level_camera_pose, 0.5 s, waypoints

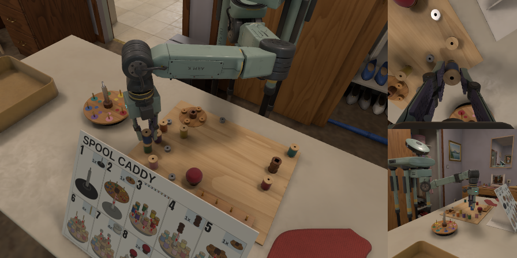R -110 588 521, 0 100 1, -92 0 -40, 26. Base. Camera 709, 4 73 68, 100 -5 0
R473647380500600501408500460026 B500500500

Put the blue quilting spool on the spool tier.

R434645409500600501408500461019
